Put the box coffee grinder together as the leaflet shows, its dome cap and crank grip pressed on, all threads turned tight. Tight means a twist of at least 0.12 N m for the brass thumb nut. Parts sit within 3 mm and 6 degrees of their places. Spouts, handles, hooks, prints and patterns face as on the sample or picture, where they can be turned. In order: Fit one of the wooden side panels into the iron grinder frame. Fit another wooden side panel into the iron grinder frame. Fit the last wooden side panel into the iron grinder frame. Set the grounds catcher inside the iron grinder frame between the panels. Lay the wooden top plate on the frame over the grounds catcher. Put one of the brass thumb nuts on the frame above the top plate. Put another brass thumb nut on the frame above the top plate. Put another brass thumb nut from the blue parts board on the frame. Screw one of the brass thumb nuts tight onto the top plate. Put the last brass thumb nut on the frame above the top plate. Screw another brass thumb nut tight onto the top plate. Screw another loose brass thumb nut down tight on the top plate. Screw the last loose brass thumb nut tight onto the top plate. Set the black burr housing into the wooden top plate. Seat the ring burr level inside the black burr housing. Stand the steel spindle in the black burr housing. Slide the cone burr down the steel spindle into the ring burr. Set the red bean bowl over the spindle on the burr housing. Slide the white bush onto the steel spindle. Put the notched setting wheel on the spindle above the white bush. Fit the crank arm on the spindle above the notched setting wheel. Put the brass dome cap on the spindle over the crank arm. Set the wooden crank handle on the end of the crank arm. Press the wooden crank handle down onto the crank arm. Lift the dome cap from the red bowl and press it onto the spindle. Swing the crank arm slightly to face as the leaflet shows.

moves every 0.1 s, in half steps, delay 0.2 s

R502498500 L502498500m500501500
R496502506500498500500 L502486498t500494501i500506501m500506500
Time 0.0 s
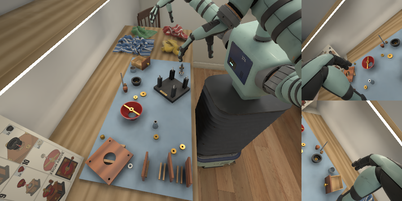C550 R515572442500600500401500489081t513490603i518589604m503590605e559559510 L538565353500600500599500511081t513510603i518411604m503410605e586545289

R486510514500496500500 L500470494t500489501i500511501m500512500
R475522527500492500500 L487470476500504500500t500489501i500512501m500512500
R463534537500490500500 L470484451500506500500t500488500i500511500m500512500
R451544544500488500500 L458506431500508500500t500489500i500511500m500512500
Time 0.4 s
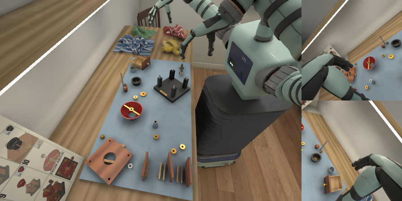C550 R513574443500600500401500488081t513490603i518589604m503590605e559561511 L537563352500600500599500511076t513505604i518417605m503416605e586544289

R446550550500486502500 L453530424500508500500t500488500i500511500m500512500
R444552552500484502500 L453546424500508502500t500488500i500511500m500512500
R444552554500484500500 L457552425498508502500t500489500i500512500m500512500
R448550552500486500500 L460554427498508500500t500490500i500506500m500505500
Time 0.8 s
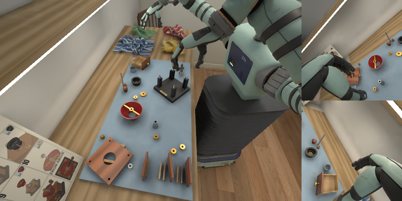C550 R501585454500600500403500477081t513490603i518589604m503590605e561570516 L527566337501600501600499504044t513490605i518433606m504433605e588552283

R456544546502488502500 L458558429500508500500t500497500i500506500m500505500
R465534535502490502500 L458562431500508502500t500497500i500504500m500503500
R475524525500492502500 L460562431500508502500i500503499m500501499
R486512514 L462564433500508502500t500492498i500506498m500503499
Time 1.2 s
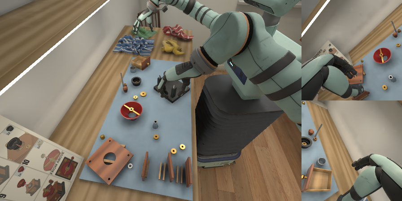C550 R490595464500600500405500468081t513490603i518589604m503590605e563578519 L518577323501600500600499498026t513480605i518441606m504441605e593562277

L462566435498508502500t500498500i500502500m500501500
L464568437498508500500t500494499i500504500m500503500
L464570441500508500500t501490497i500506498m500504499
L466576445500506502500t500501500i500498500m500500501
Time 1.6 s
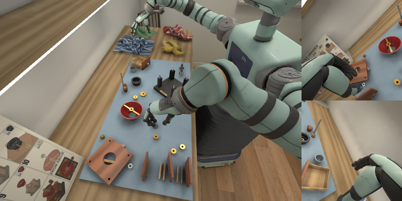C550 R486599468500600500407500464081t513490603i518589604m503590605e563581520 L509592308500600500600500492017t513476604i518447604m504444605e595569273

L470580449498506502500m500499501
L477580459m500498501
L483576469500504500500
L489562482
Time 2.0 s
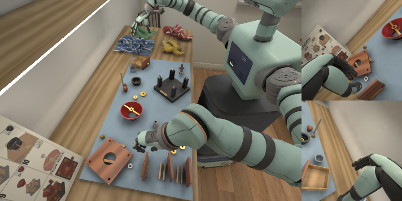C550 R487599468500600500406499465081t513490603i518589604m503590605e563581520 L500612294500600500599500486016t513475604i518446605m504445605e594576272

L496544492
L502524498
L502506502
L502498502
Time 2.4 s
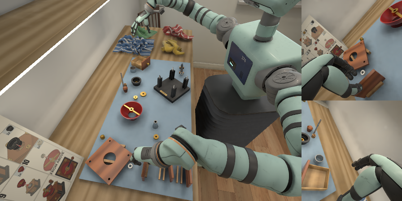C550 R487599468500600500406500465081t513490603i518589604m503590605e563581520 L497625290501600500599500485019t513476604i518445605m504445606e593582272

hold
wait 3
R504494500 L504494502
hold
L504494500
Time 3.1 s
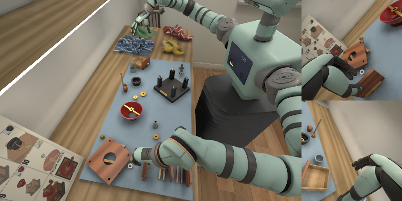C550 R487599468500600500406500465081t513490603i518589604m503590605e563581520 L497625290500600500599500485019t513476604i518445605m504445606e593583272

hold
hold
L502510504
L502524506t500498500i500502500m500503499
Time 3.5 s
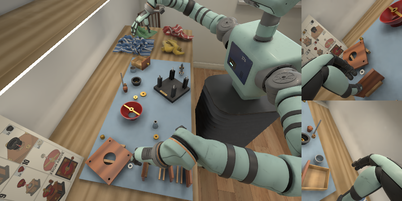C550 R487598468500600500406499465081t513490603i518589604m503590605e563581520 L498625290500600500599500485019t513476604i518445605m504445606e593582272

L502526504500500502500t500496500i500504500m500506499
L502524502m500505500
L502514500t500496500i500504500m500504500
R504496502 Lt500497500i500504500m500504500
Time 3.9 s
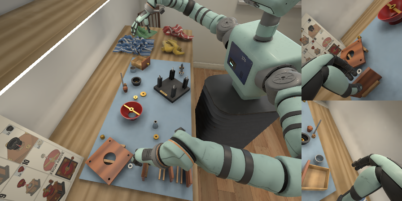C550 R487598468500600500406500465081t513490603i518589604m503590605e563581520 L498629291500600500599500485015t513475604i518447605m504447605e593584272

Lt500497500i500504500m500505500
Lt500497500i500504500m500505500
Lt500500501i500505500m499500500
Lt500501500i500505500m500499500
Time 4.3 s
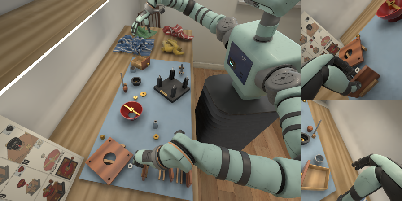C550 R487598468500600500406500465081t513490603i518589604m503590605e563581520 L498631291500600500599500485007t513471604i518451605m504452605e593585272

Lt500497499i500501499m500502499
Lt501489497i500504498m501504499
Lt501483494i499507496m500506497
Lt502482494i499509496m500506498
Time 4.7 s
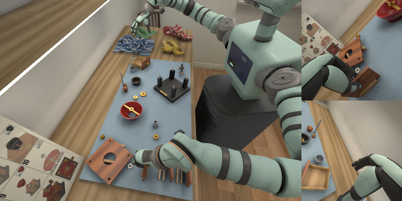C550 R487598468500600500406500465081t513490603i518589604m503590605e563581520 L498631291500600500599500485006t513473605i518455606m503453605e593585272

L504494502i499510496m500507497
L504478502
L502458504
L505438520498504500500t501484494
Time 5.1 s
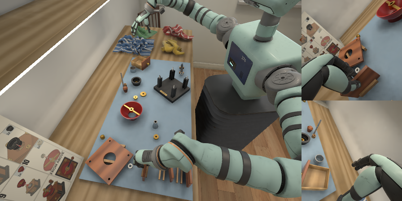C550 R487598468500600500406500465081t513490603i518589604m503590605e563581520 L498631291500600500599500485003t513470604i518454605m503454605e593585271

L511426542500508500500
L516430565500510500500
L519440585500514500500
L521450595500516500500
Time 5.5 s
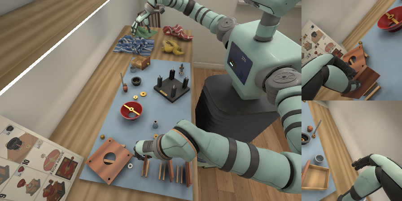C550 R487598468500600500406500465081t513490603i518589604m503590605e563581520 L498622294500600500599500483003t513470604i518454605m503455605e593580272

L521458599500516498500e470482515
L521464599500518498500
L523468599500518500500
L523472601500518500500
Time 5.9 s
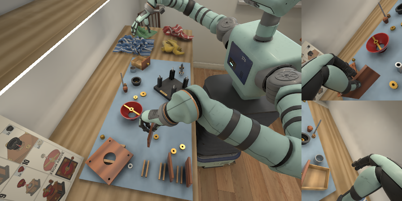C550 R487598468500600500406500465081t513490603i518589604m503590605e563581520 L502610313500600499596500473003t513470604i518454605m503455605e589576274

L523472603502518500500
L523476603502518498500
L523478603500518498500
L523480603500518500500
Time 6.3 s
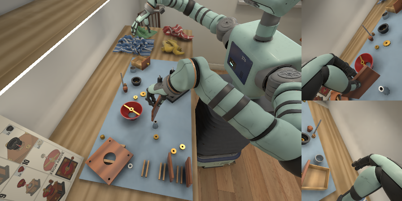C550 R487598468500600500406500465081t513490603i518589604m503590605e563581520 L507602338500600499591500458003t513470604i518454605m503455605e581574279

L523480603502518500500
L523484603502518500500
L523486603500518500500
L524490605500518500500
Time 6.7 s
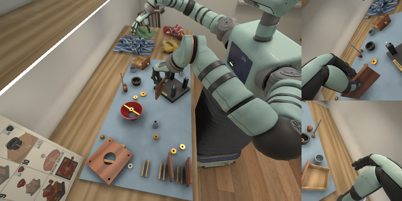C550 R487598468500600500406500465081t513490603i518589604m503590605e563581520 L512599358500600498585499448003t513470604i518454605m503455605e570572288

L526496605502518500500
L525504603502518498500
L523514599500516498500
L519530583500514500500
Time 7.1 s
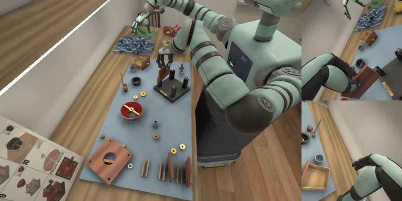C550 R487598468500600500406500465081t513490603i518589604m503590605e563581520 L517597385500600498576498435003t513470604i518454605m503455605e558569302

L516542565502512502500
L511542538
L506536514502504500500
L504518502
